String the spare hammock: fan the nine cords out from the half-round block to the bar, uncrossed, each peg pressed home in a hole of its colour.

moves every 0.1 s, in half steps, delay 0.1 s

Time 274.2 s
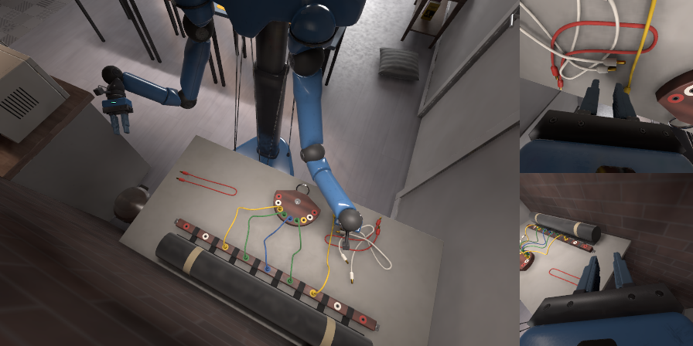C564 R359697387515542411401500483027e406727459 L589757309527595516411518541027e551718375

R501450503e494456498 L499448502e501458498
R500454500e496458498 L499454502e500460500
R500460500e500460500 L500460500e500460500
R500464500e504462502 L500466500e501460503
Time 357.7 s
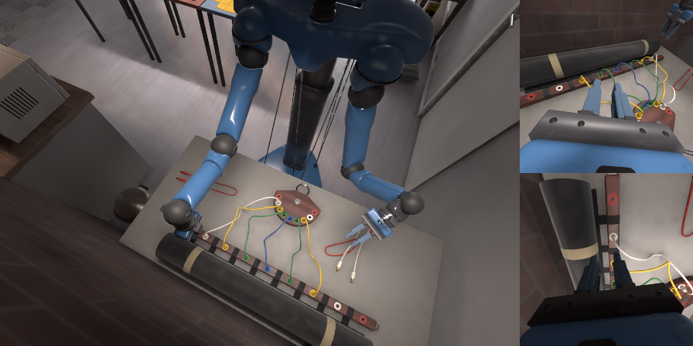C564 R435731295498600495533506594027e463697369 L573715284421543455451501587022e599742367

hold
hold
hold
hold
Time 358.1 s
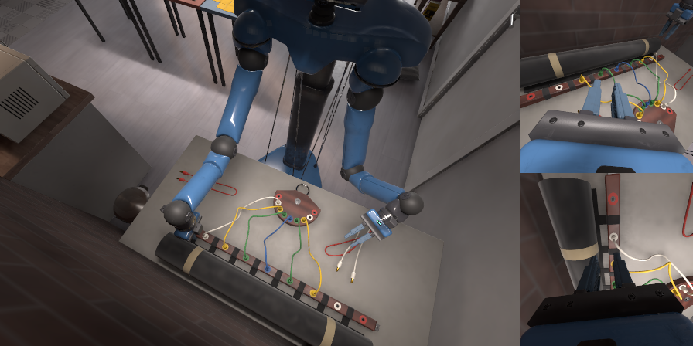C564 R435731295498600495533506594027e462698369 L572715284421543455451501587022e599744366

R502532505501500498500
R502560510503500497500
R504560515506500496500
R505542518508500497500
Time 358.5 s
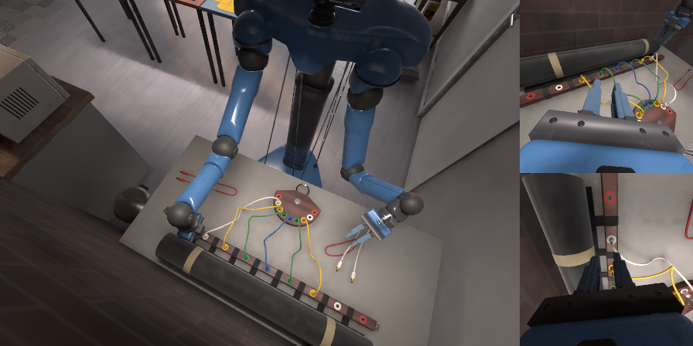C564 R436739296499600496533504594027e463701371 L573715284421543455451501587022e599744366

R503524512
R502508505
hold
hold
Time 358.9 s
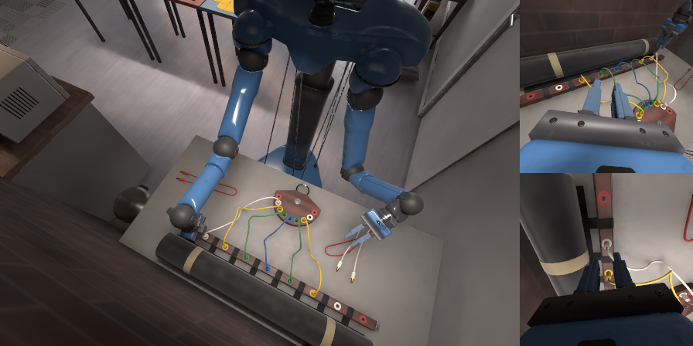C564 R436744298500600499533501594027e463704372 L572715284421543455451501587022e599744366

R500500500
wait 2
R500528500502500501500
R500556500
R501568503
R500564500500504500500
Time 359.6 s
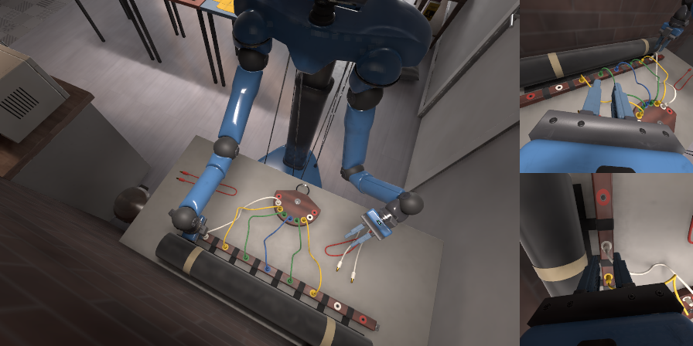C564 R436750298500600500533500594027e463705372 L573715284421543455451501587022e599744366

R500554500500532500500
R500542500500562500500
R500528500500574500500
R500512500500574500500
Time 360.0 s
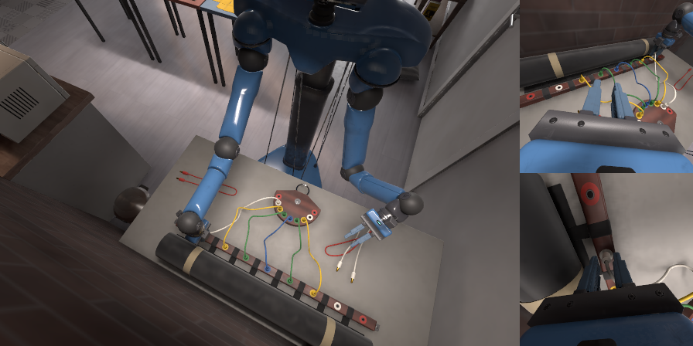C564 R436762298500600501555499584027e464706373 L572715284421543455451501587022e599744366

R499506502499576502500
R499506502499572502500
R500504500500544500500
hold
